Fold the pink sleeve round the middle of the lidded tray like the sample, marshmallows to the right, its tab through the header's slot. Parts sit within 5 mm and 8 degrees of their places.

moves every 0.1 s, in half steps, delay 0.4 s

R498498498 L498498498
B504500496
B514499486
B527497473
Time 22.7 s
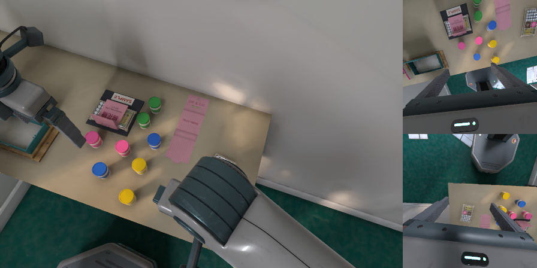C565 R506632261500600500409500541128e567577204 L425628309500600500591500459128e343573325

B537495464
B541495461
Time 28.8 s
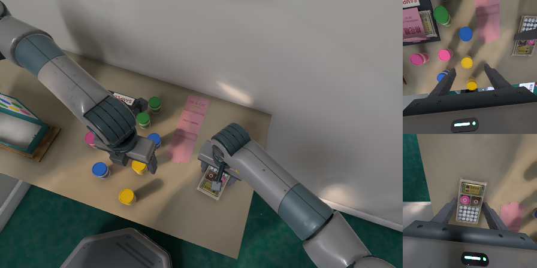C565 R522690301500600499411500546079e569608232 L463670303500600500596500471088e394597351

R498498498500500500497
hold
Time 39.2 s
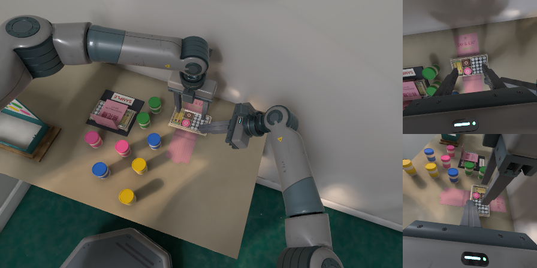C565 R509679337428566522529500596000e558631237 L501679352500600500596500471074e416602344

R494510499 L498512500
hold
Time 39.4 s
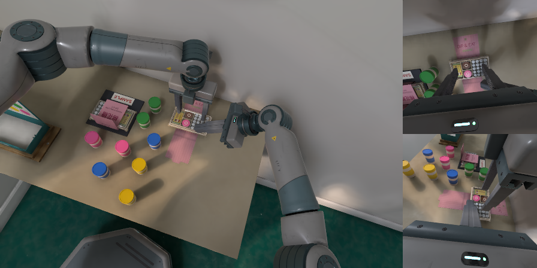C565 R505681338428566522529500596000e557632238 L501683353500600500596500471074e417604344

hold
hold
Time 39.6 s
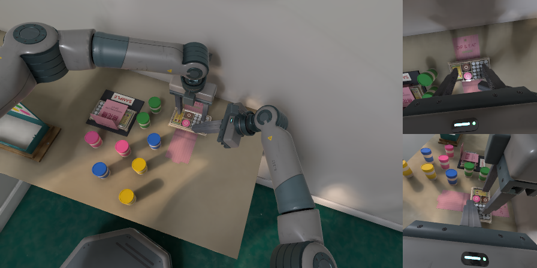C565 R503683339428566522529500596000e556633239 L501686353500600500596500471074e417605343

hold
hold
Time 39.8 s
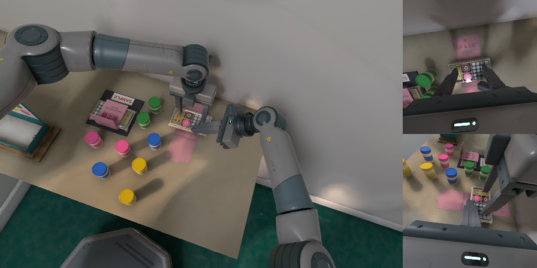C565 R503684339428566522529500596000e555634239 L501687353500600500596500471074e417606343

R498498500 L498496498
L496496499
R496498501
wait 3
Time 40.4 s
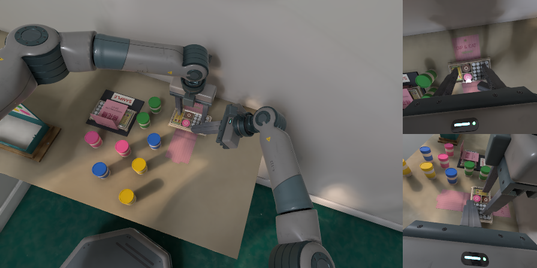C565 R503684339428566522529500596000e555634239 L501687354500600500596500471074e417606343

L499478496500498500514
L499454494
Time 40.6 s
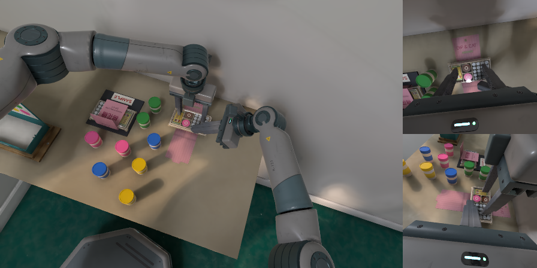C565 R503684339428566522529500596000e555634239 L501687354500600500596500471074e417606343

L495420485
L490400467
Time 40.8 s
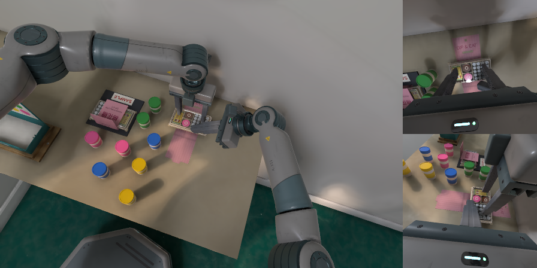C565 R503684339428566522529500596000e555634239 L501687354500600500596500471074e417606343

L480402434
L469426404
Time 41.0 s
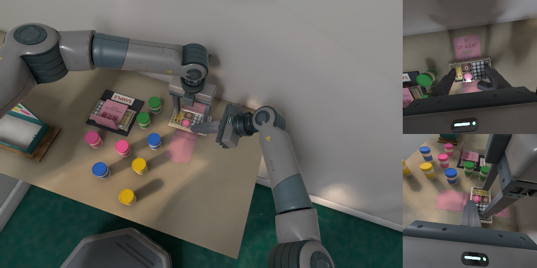C565 R503684339428566522529500596000e555634239 L501685354500600500596500471088e417606344

L458464377e477478510
L456496366
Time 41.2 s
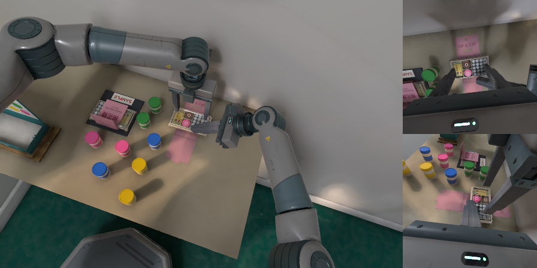C565 R503684339428566522529500596000e555634239 L501680353500600500596500472088e417603344

L459532369
L464560385
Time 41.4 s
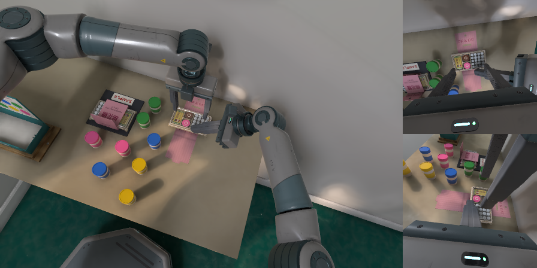C565 R503684339428566522529500596000e555634239 L499669346500600501596500472088e415598345

L474584419
L484596452
